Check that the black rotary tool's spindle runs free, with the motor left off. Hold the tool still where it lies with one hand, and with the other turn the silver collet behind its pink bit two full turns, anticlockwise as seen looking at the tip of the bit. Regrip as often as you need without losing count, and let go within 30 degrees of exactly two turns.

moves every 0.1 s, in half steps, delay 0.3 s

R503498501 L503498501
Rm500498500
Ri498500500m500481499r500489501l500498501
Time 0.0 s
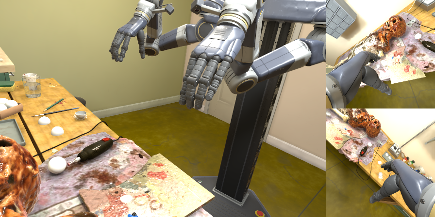C522 R475534452500600500438500421096t515488623i521606624m504606625r487607622l472604602e490531534 L522533359500600500562500579096t515512623i521394624m504394625r487393622l472396602e566536425

Ri496500500m500456485r500458494l502476507
Ri495500500m502445462r502437467l506446496
Rm502460457r503450448l507440468
Ri498500500m502483470l505462455
Rl501489465
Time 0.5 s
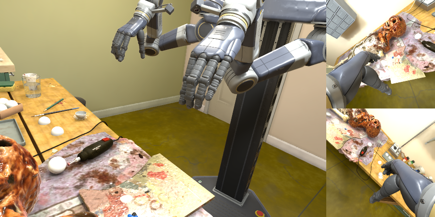C522 R475534452500600500438500421085t515488623i518605624m504571617r487576620l473588608e490531534 L522533359500600500562500579096t515512623i521394624m504394625r487393622l472396602e566536425

Rm500499494l500500486
Rt500501500i500499500m500500495r500501495l500501494 Lt500499500i500501500m500501500r500501500
R501498493502494503500t500509501i500491501 L500498504496504500500t500491501i500509501m500509500r500509500l500507504
R497496479504484507500t500514501i500488501 L492496511491512500500t500488501i500513501m500512500r500512500l500509505
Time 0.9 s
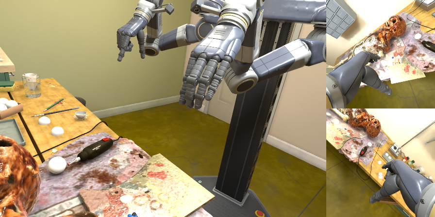C522 R475534452500600500438500421071t515488623i515605624m506543579r490539571l478538564e490531534 L522533359500600500562500579096t515512623i521394624m504394625r487393622l472396602e566536425

R492492461504474511500t500515501i500485501 L484494520484520500500t500485501i500514501m500512500r500512500l501509504
R486490446507464517500t500513500i500486500 L476492527477528499500t500487500i500512500m500512500r500512500l501510504
R483490436508458518500t500513500i500487500 L470490533472532500500t500489500i500510500m500512500r500512500l500508502
R480488428508456518500t500513500i500488500 L465490536469534499500t500494500i500502500m500502500r500507500l500507502
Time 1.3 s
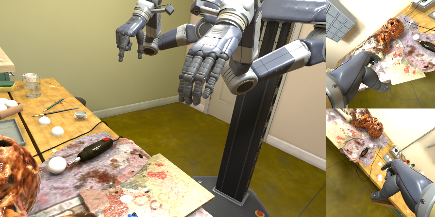C522 R474534449497600502445500416055t515499624i516594625m506544574r490540566l479539560e489530533 L521532360500600495566503575082t515502624i521406625m504404625r488403622l472403606e566537425

R480488424509456520500t500512500i500488500e472466442 L463490537471534498500t501481498i500509499m500505499r500504500l500505500
R481488421509456520500t500510500i500488500e476468440 L463490537472534500500t500496500i500503500m500502500
R482488423509456520500t500509500i500495500e480474440 L464490534472532500500t501485498i500510499m500507499
R482490423508456518500t500502500i500496500e483472438 L462492535472532500500t499508500i500497500m500501500
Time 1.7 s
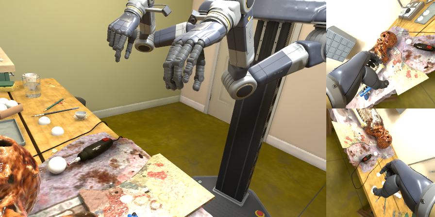C522 R469531434482598505474501403030t515515624i516577625m506544574r490540566l479539560e483525522 L513530367497597474583517554059t515489624i521416626m504414625r488416622l472413609e568543429

R482490423508456518500t500503500 L462492535472534500500
R482490423509456520500t500503499i500496499 L463494532472534500500t499511501
R485490424507456521500t501515496i501485496m500500498r500500497l501501498 L462494531472534500500
R486492423506456519500t500505499i500496499m500500499r500500499l500500499 L460496532472534500500
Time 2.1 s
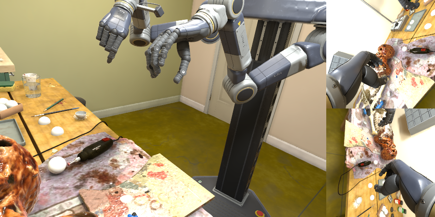C522 R464530419469595505503506400018t515524624i516570625m506543574r490540566l479539560e478518509 L505528373490590458592524531042t516478623i521423625m504419625r488417622l473415609e571547432

R486494423508454518500t501511497i501489497m500500498r500500498l500501498 L459496530472532500500
R486494423509454520500t500493502i499508502m500500501r500500501l500500501 L460498527472532500500e506508499
R489494424509456520500t499493502 L461498524472534500500
R489494424509456520500m500500502 L459498525472534500500
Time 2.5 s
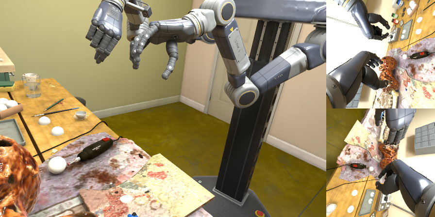C522 R458528399454589497539517409004t516533622i516560623m506543573r490540565l479539559e477512493 L494527380476578442596527496056t515489624i521418625m504418625r488417622l473415609e573551432

R491496427507456521500r500500501 L463498523472534500500
R495498434506456519500 L465500520472534500500
R496496447507462517500 L472500516477528499500
R498498460505470513500 L481500511482522501500
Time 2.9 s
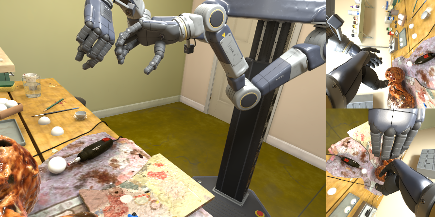C522 R454527381445582486563530429013t515527624i515567625m506543574r490540566l479539559e480506475 L484526386461564434592522467057t515489624i521418625m504417625r488417622l473415609e575552431

R501498477503482510500 L491498508489514501500
hold
L501498502
L503498501500500500500
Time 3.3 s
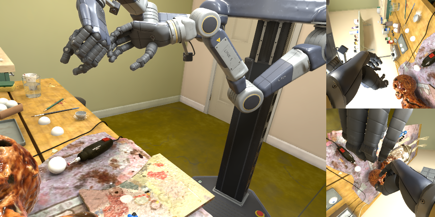C522 R453527370441577474576541449014t515526624i515567625m506543574r490540566l479539560e486501461 L477526389448554434583514446057t515489624i521418625m504417625r488417622l473415609e575553427

hold
hold
hold
R505496502 L507496501
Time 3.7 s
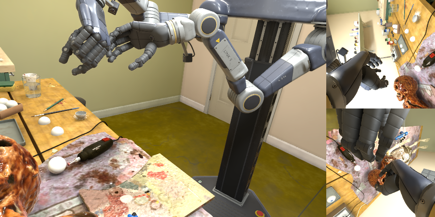C522 R453526370441576474576542450014t515526624i515567625m506543574r490540566l479539560e487501460 L477526389447553434583514445057t515489624i521418625m504417625r488417622l473415609e576553427

R505496502
hold
hold
hold
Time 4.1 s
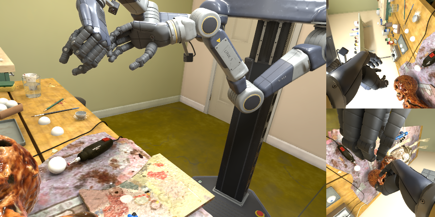C522 R453526370441576474576542450014t515526624i515567625m506543574r490540566l479539560e487501460 L477526389447553434583514446057t515489624i521418625m504417625r488417622l473415609e576553427

R504504500 L503504501
R505514502e502508499 L503514501e497512502
R504526503e502522499 L503526501e497526502
R503534501e503534496 L503534501e497536499
R503542501e503542496 L503542498e501540497
R503550501e501548497 L503550498e503546498
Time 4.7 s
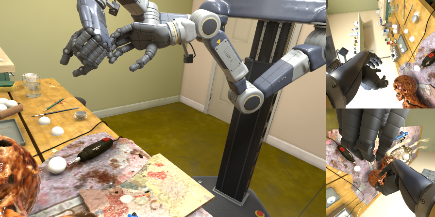C522 R453528370441576474576542450014t515526624i515567625m506543574r490540566l479539560e487502460 L477527389447553434583514446057t515489624i521418625m504417625r488417622l473415609e576555427

R503548501e501548497 L504548500e503546498
R504542503e503544496 L503542501e500542500
R504538503e503540496 L503538501e497538499
R503540501e503540496 L503540501e499540498
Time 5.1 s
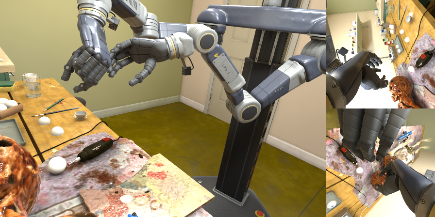C522 R453536370441576474576542450014t515526624i515567625m506543574r490540566l479539560e486511460 L477536389447553434583514446057t515489624i521418625m504417625r488417622l473415609e576564427

R503540501e504542495 L503540501e499540498
R504540500e504542495 L503540501e499540498
R504536500e504540495 L503538501e499538498
R504536503e503538496 L503538501e499538498
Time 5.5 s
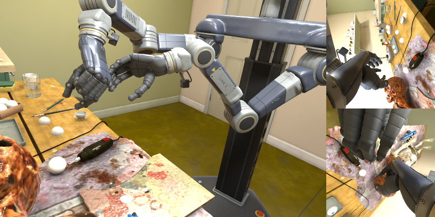C522 R453547370441576474576542450014t515526624i515567625m506543574r490540566l479539560e486520461 L477547389447553434583514446057t515489624i521418625m504417625r488417622l473415609e576573427

R504538503e503540496 L504538500e499540498
R503540501e503542496 L503538501e499540498
R503538501e504540495 L503538501e499538498
R503538501e503540496 L503538501e499538498
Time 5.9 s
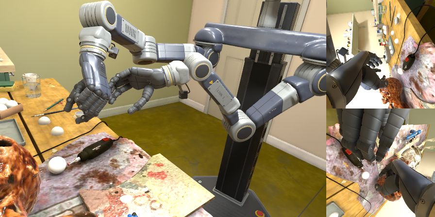C522 R453556370441576474576542450014t515526624i515567625m506543574r490540566l479539560e486530461 L477556389447553434583514446057t515489624i521418625m504417625r488417622l473415609e576582427

R504538500e503540496 L503538501e499538498
R503536501e503538496 L503536501e497536499
R503536501e503538496 L503538501e499538498
R504534503e503538496 L503534501e499536498
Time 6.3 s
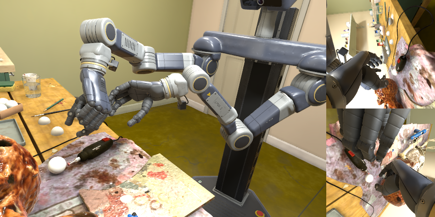C522 R453564370441576474576542450014t515526624i515567625m506543574r490540566l479539560e486539461 L477564389447553434583514446057t515489624i521418625m504417625r488417622l473415609e576592427

R503528501e504532495 L504526500e495532498
R503516501e505522493 L504516500e492522498
L503506501
hold
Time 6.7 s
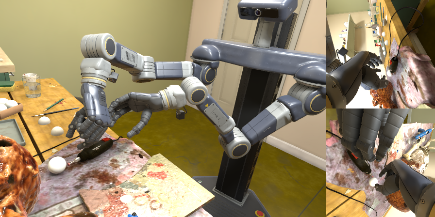C522 R453574370441576474576542450014t515526624i515567625m506543574r490540566l479539560e486547460 L477573389447553434583514446057t515489624i521418625m504417625r488417622l473415609e576600427

hold
R503502501
R503502501
L500500500
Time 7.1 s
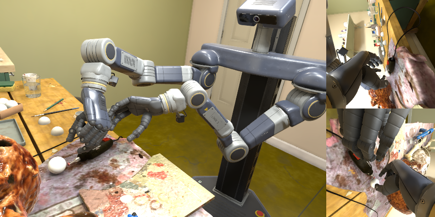C522 R453576370441576474576542450014t515526624i515567625m506543574r490540566l479539560e487550460 L477575389447553434583514446057t515489624i521418625m504417625r488417622l473415609e575603427

R504502500 L488504500
R508506498 L477508499
R508508498 L468514500
R508506498 L462516498
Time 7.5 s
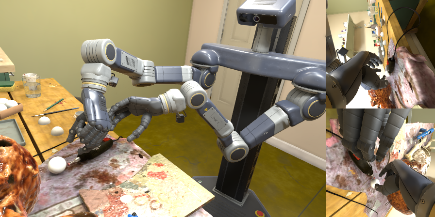C522 R453576370441576474576542450014t515526624i515567625m506543574r490540566l479539560e487550460 L477576389447553434583514446057t515489624i521418625m504417625r488417622l473415609e575603427

R508506498 L467518498
R508506498 L476522498
R508506498 L485522497
R508508498 L492522498
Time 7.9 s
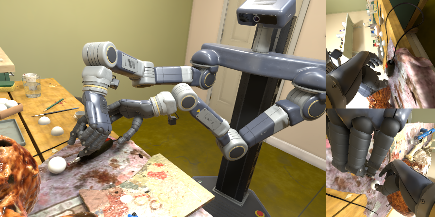C522 R454578369441576474576542450014t515526624i515567625m506543574r490540566l479539560e487551460 L470579388448553434583514446057t515489624i521418625m504417625r488417622l473415609e574601427

R508508498502500499500 L497520499
R508506498 L502516499
hold
hold
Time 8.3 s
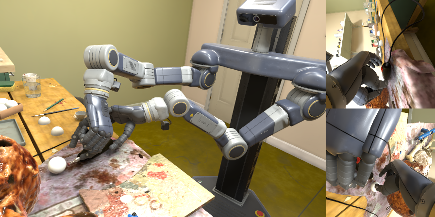C522 R455579368441576474576542450014t515526624i515567625m506543574r490540566l479539560e487552460 L466583388448553434583514446057t515489624i521418625m504417625r488417622l473415609e574600426

hold
hold
hold
hold
L501498502
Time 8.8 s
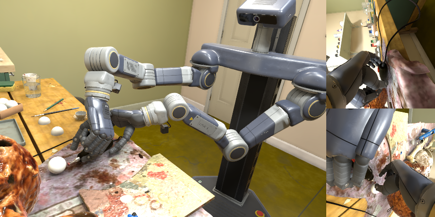C522 R456581368441577475576542450014t515526624i515567625m506543574r490540566l479539560e487553459 L465586388447553434583514446057t515489624i521418625m504417625r488417622l473415609e574602426

hold
L501498502
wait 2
R501502502 Lt500495500i500504500m500504500r500504500l500505500
R499504503 L504498500t500487500i500512500m500512500r500512500l500513500
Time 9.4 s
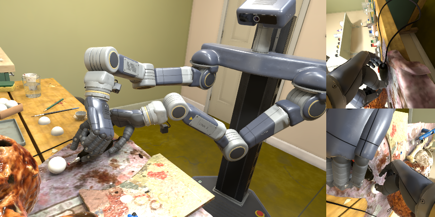C522 R456581368441577475576542450014t515526624i515567625m506543574r490540566l479539560e487553459 L465586388447553434583514446057t515489624i521418625m504417625r488417622l473415609e574601426

R499504503 Li500512500r500512500l500513500
Lt500497500i500504500m500504500r500506500l500504500
R501500502 L502500499t501492498i500504499m500501500r500504500l500502500
R502500503 Lt502479494i500510498m500503499r500503500
R502500503 Lt504466487i499518495m500509497r500504500l500503500
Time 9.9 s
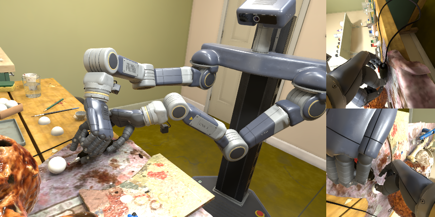C522 R455582368441577475576542450014t515526624i515567625m506543574r490540566l479539560e487553460 L465586388447553434583514446037t515479625i521428625m504427625r488427622l472427609e574601426

R501500502 Lt504467487i499520494m500509497
Lt504469488i499524493m500509498r500503500l500503500
R503500501 L503500501
R501502502 L503502501t504471489
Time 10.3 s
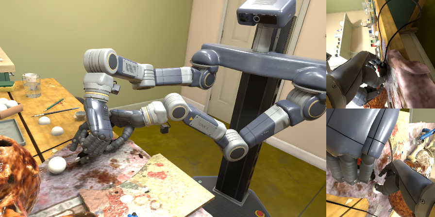C522 R455582369441577475576542450014t515526624i515567625m506543574r490540566l479539560e487554460 L465586387447553434583514446029t515473623i521428625m504430624r488431622l472429609e574601426

L503506501t503474491i499519495m501507498
R499502503 L503510501t503477493i499517496m501506498
R497504504 L503512501t503481495i499515497m501505499
Lt504484496i500514497
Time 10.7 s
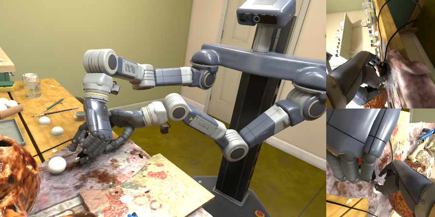C522 R455582369441577475576542450014t515526624i515567625m506543574r490540566l479539560e486554460 L465586387447553434583514446028t514472623i521428625m504431625r488434622l472432609e574602426

Lt504486496i500513497m500504499
Lt504487497i500511498
Lt504488497i499513497m500503499
Lt504486497i499514497
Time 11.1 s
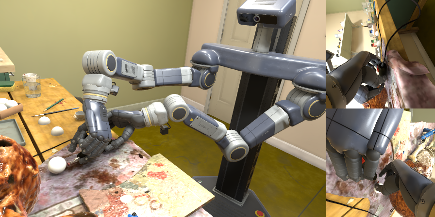C522 R454583369441577475576542450014t515526624i515567625m506543574r490540566l479539560e486554460 L465586388447552433583515446029t513473624i521428626m504430625r488434622l472432609e575602426

R503500501t500506500i500497500 Li500514497m501503499
R501506502499500498500 Lt504484496
R499510503496500497500i500497500
R498512501t500504500i500496500
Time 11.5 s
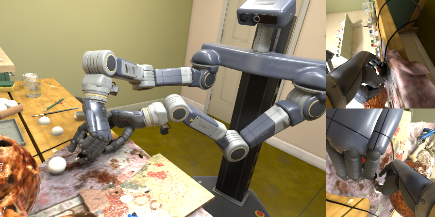C522 R454583369441577475576542450014t515526624i515567625m506543574r490540566l479539560e486554460 L465587388447552433583515446029t514474624i520428625m503431625r488434622l472432609e575602426

R500510500t500504500
R503508501t500504500i500496500
R503504501t500504500i500496500
R501502502t500504500i500496500
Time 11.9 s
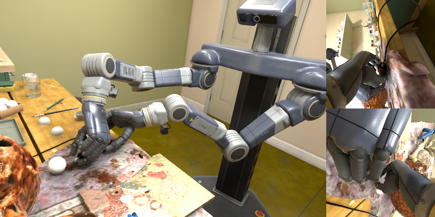C522 R453585369442577473576540449006t515532624i516563625m506543574r490540566l479539560e486556462 L465586388447552433583515446029t514474624i521428625m504431625r488434622l472432609e575602426

Rt500499500i500496500
hold
R502500499498500497500t501505499i501497499m500500499r500500499l500500499
R498498501488500484500t501509498i501496498m500500497r500500497l500500497
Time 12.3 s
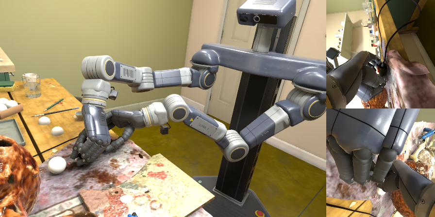C522 R453587369442577473576540449000t515536625i516559625m506543574r490540566l479539560e485557462 L465586388447552433583515446029t514474624i521428625m504431624r488434622l472432609e575602426

R496496505476498470500
R495498507466498455500m500500497r500500497l501500497
R493500508458500446500i500495499m500500497r500500497l501501498e491548528
R491500508457500444500m500500497r500500497l500501498e498548522
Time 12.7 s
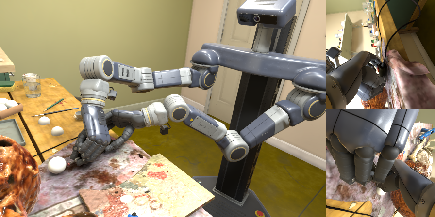C522 R453587369446579470578534448000t515536625i516557625m506543573r490540565l479539558e485558463 L465586387447552433583515446029t514474624i521428626m504431625r488434622l472432609e575602426

R492502507458500446500t502506498m500500497r500501498l500501498e505548513
R496504505463500454500
R497502504472502467500
R501502502486502483500m500500498r499501499
